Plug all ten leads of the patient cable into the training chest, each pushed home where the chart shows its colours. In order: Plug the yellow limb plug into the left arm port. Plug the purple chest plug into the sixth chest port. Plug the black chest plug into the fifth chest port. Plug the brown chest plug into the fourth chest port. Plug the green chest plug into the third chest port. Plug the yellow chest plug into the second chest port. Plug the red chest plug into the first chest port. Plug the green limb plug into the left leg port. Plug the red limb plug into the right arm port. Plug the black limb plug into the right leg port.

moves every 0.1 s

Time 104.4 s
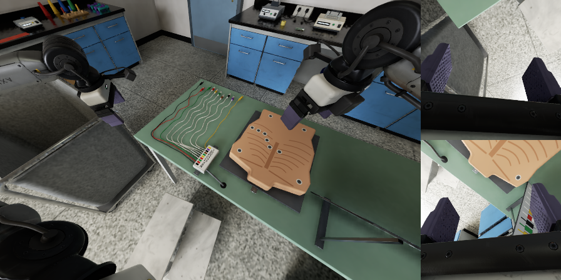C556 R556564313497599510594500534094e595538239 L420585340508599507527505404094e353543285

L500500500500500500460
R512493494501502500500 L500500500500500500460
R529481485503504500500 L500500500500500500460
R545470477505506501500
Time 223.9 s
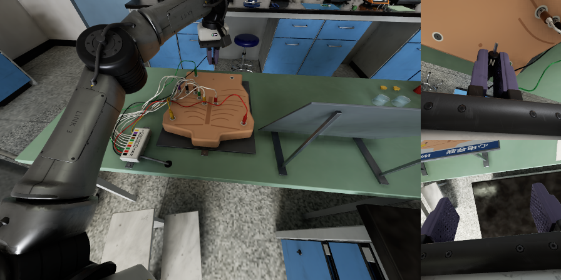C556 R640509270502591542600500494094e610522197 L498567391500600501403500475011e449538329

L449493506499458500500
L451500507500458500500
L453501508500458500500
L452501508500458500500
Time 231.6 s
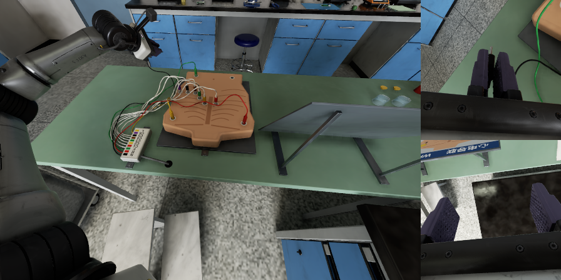C556 R640509270502591542600500494094e610522197 L448566409538559571536561430011e375553315

L556500496506531530500e536477520
L556500496506531530500e540476519
L555500495507531530500
L555500495507531530500
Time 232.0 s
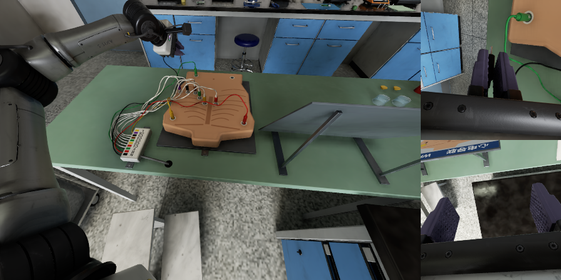C556 R640509270502591542600500494094e610522197 L471566407539570560476570433011e391544323

L555499495506530530500
L555499495506530530500
L555499496506530530500
L554500496507531530500
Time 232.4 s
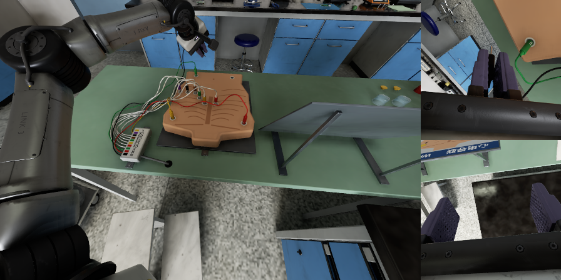C556 R640509270502591542600500494094e610522197 L493565405530580551425553461011e414538329

L554499496507531530500
L553501496506530529500e568491500
L553508497506530529500
L551518497506529528500
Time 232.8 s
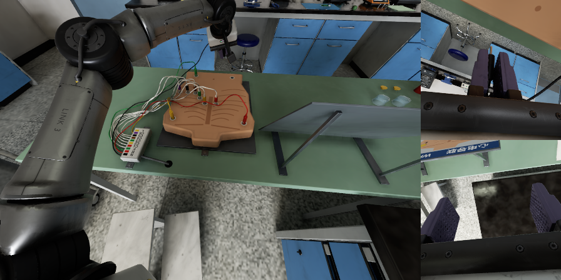C556 R640509270502591542600500494094e610522197 L515567404517586548402517504011e442535329

L538532498505522521500
L522540498504513513500
L507537500502506506500
L501526500
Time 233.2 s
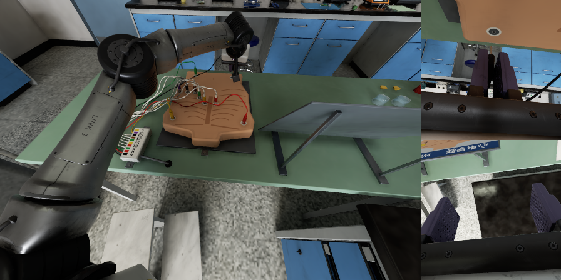C556 R640509270502591542600500494094e610522198 L524582403510586549402500521011e455542329

L500513501
L501505500500500500500
hold
hold
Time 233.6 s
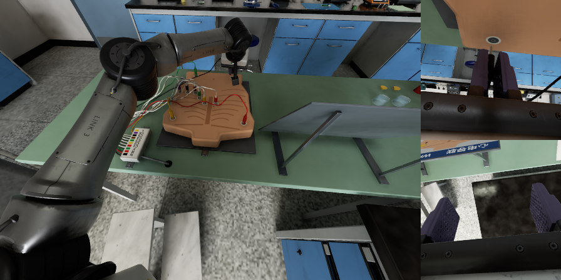C556 R640509270502591542600500494094e610522197 L524584403510586549402500521011e455543330

L499502500
L498504499
L499506499
L500507499
